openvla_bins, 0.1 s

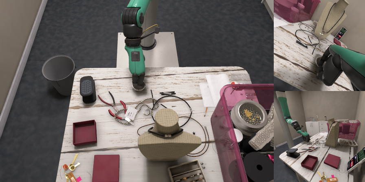R 7 -53 887, 0 50 86, 1 86 -50, 0, tips 24 49 133, 28 67 135, 9 55 80. Camera 753, 0 -50 -86

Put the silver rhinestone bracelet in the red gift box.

128 125 123 128 128 128 0 128 128 128 128 128 128 128 129 127
